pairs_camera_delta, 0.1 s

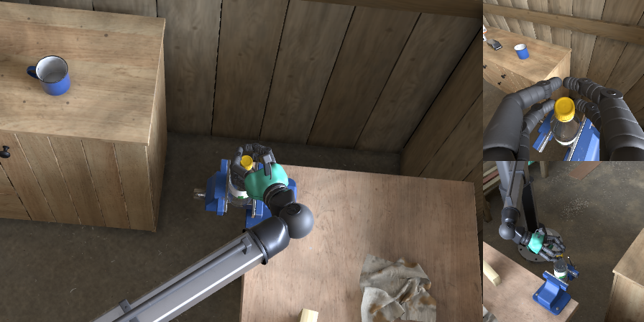R 8 -13 1663, -42 -55 72, 90 -37 24, 0, tips 18 -9 144, 18 7 143, -18 21 147, -18 -20 147. Camera 2679, 7 -41 -91

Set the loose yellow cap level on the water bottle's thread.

position x=+1 y=-1 z=+1 rotation rx=-1.0 ry=+5.8 rz=+12.7 grip=+7 thumb thumb_x=+0 thumb_y=-2 thumb_z=+1 index index_x=+0 index_y=+3 index_z=+1 middle middle_x=+0 middle_y=-11 middle_z=-4 ring ring_x=+0 ring_y=+11 ring_z=-4
